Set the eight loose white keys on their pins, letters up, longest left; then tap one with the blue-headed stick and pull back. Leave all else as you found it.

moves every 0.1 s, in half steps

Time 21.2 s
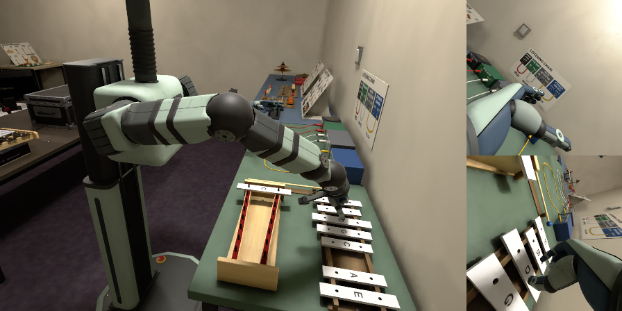C526 R580622411542590492522498598020t512516605i513562605m505536562r491534555e499542374 L543574517552484416415504447081t513510603i518411604m503411605r489410602e433583573

R500510494502502498500
R501522492
R501528492
R500522496
R498516498
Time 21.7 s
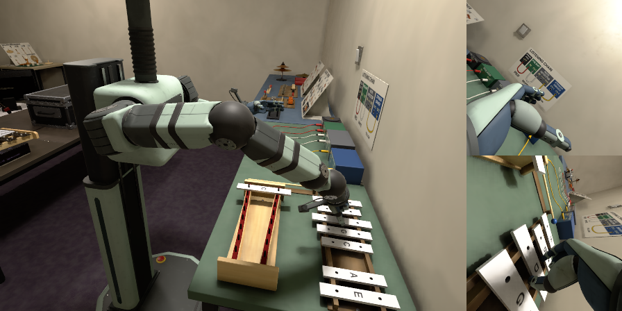C526 R581628410543590493523497597020t512516605i513562605m505536562r491534555e500546374 L543574517552484416415504447081t513510603i518411604m503411605r489410602e433583573

R498508500
R498504500
hold
hold
hold
Rt501505500i500496500
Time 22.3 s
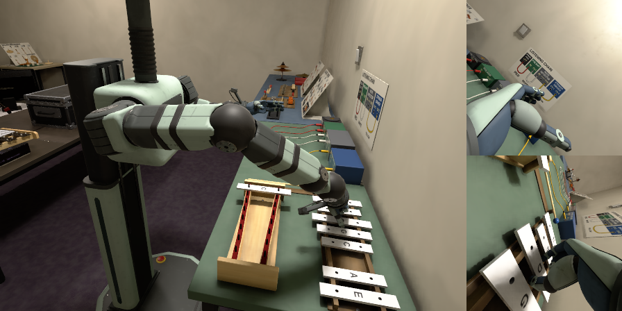C526 R581629410543590493523497597020t512516605i513562605m505536562r491534555e500547374 L543574517552484416415504447081t513510603i518411604m503411605r489410602e433583573

Rt501506500i500495500
Rt500506500i500495500
Rt500502500i500498500
Rt500506499i500494499m500500499
Rt501507498i501493498m500500497r500500498
R496490498t501509498i501491498
R494476500t500508498m500500497r500500497
